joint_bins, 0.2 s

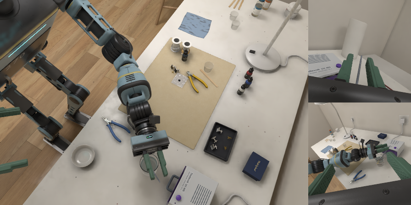R joints 79 71 -3 124 -72 61 1, 479 -269 1095, 59 74 -32, 76 -64 -8, 110. L joints 95 -3 -56 54 -143 4 12, 761 -140 883, 71 -70 5, -70 -71 8, 28. Torso joints 272. Camera 809 -292 1575, -22 44 -87, 87 49 3

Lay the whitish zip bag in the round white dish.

128 128 128 128 128 128 128 255 123 131 134 138 124 135 126 64 128
